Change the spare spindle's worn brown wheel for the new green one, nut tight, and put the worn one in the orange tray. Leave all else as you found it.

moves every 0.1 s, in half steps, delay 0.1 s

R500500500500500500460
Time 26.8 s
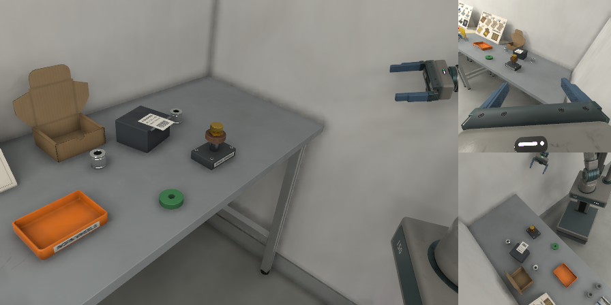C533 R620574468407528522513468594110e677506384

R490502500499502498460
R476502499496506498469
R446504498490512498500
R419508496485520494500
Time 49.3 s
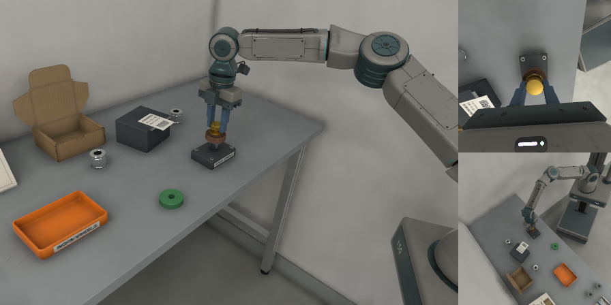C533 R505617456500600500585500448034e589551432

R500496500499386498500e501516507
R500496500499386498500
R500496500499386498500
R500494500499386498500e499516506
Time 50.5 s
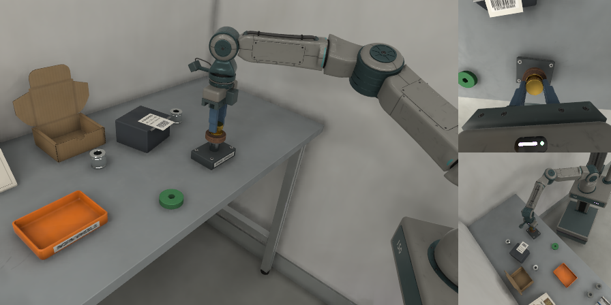C533 R505617456500600500543500590034e590558435

R500494500500478500500e500508503
R496496493499476498500e496544511
R499496496500478500500e498584523
R500496500e497576518
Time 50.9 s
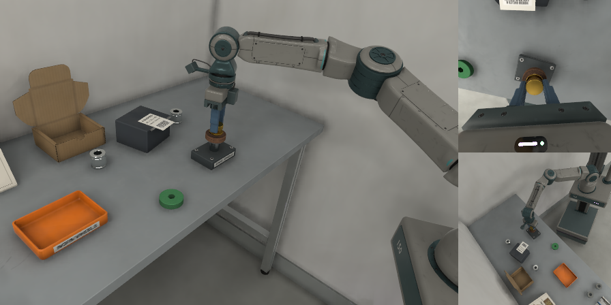C533 R505617456500600500528500596034e590561436

hold
hold
hold
R500500500500500500500
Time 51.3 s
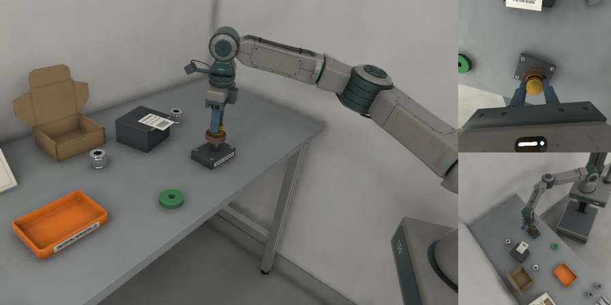C533 R505617456500600500523500597034e590571438

hold
hold
hold
R500500500500500500511
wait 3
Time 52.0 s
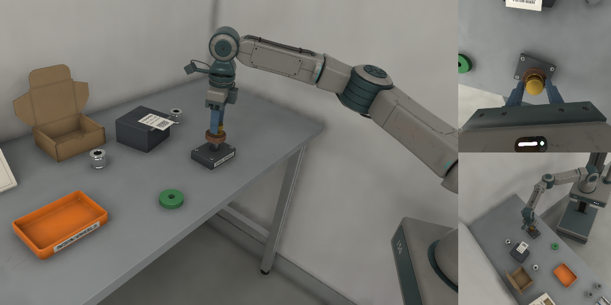C533 R505617456500600500523500597045e590571438

R502500499500502500500
R500498500500536500500
R500496500500580500500e502496499
R499496498501606502500
R500500497501612502500e504496502
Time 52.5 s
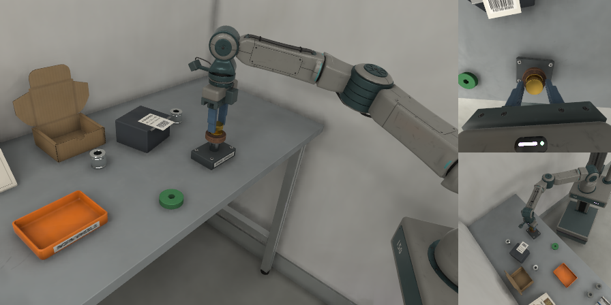C533 R505617456500600500555500583045e590570438

R500500500500614500500
R500500500500614500500e497500500
R500500500502614499500
R502500499502614499500
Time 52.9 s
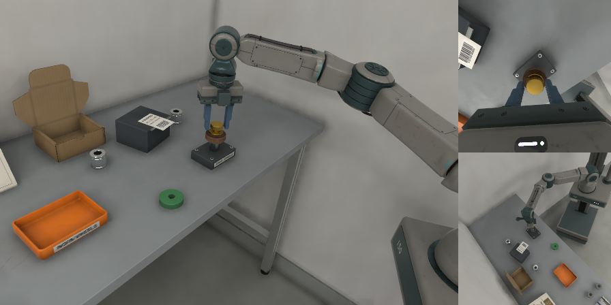C533 R505617456500600500596500528045e590569438

R500500500502614499500e500494497
R500500500501614502500
R500502500501614502500e501498502
R501500502500614500500
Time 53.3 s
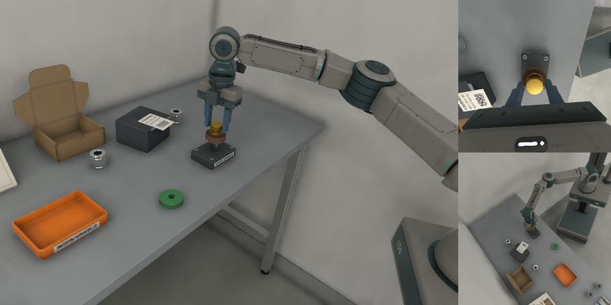C533 R505617456500600500582500442045e590568438

R499500498500612500500e496496498
R500500500502612499500
R500500500502614499500e500494497
R500500500500614500500
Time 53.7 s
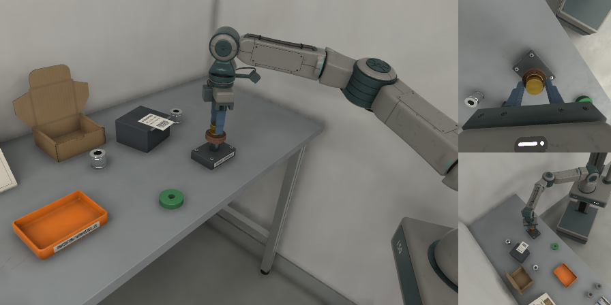C533 R505617456500600500516500401045e590567438

R500500500500614500500e502496499
R501500502500614500500
R500500500500614500500e502494499
R500500500503614500500
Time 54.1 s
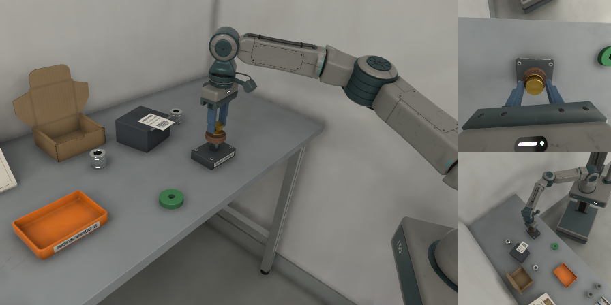C533 R505617456500600500440500420045e590565437

R500500500502614499500e499490496
R500500500500614500500
R500500500500614500500e503494497
R500500500503612500500
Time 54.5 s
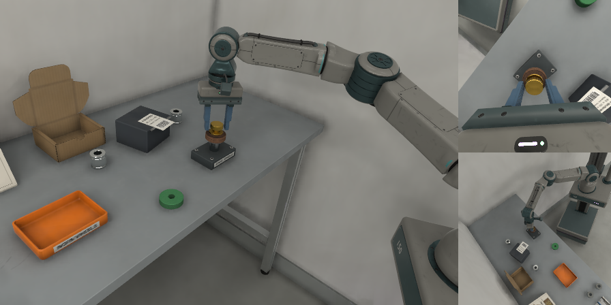C533 R505617456500600500401500488045e590563437

R502500499501612502500e503490500
R500500500500614500500
R500500500500614500500e499492496
R499500498502614499500
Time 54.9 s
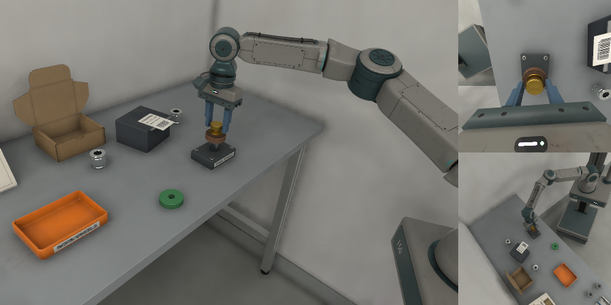C533 R505617456500600500422500563045e590561436

R500500497503614500500e500490497
R500498500501612502500
R501500502500586500500
R499502498500552500500e493476488
